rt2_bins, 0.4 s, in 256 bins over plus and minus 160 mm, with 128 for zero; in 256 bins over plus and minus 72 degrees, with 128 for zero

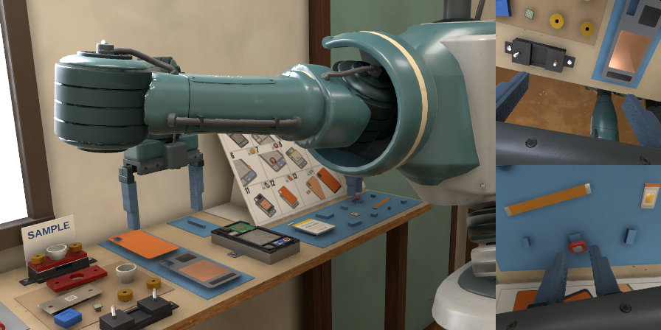R 414 -300 34, 0 0 -100, -16 99 0, 27. L 334 322 154, 0 0 -100, 0 -100 0, 110. Base. Camera -340 779 415, 71 -67 -23, -69 -72 -4

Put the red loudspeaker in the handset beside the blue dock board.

0 128 128 119 128 129 129 192 128 128 128 128 128 128 0 128 128 128
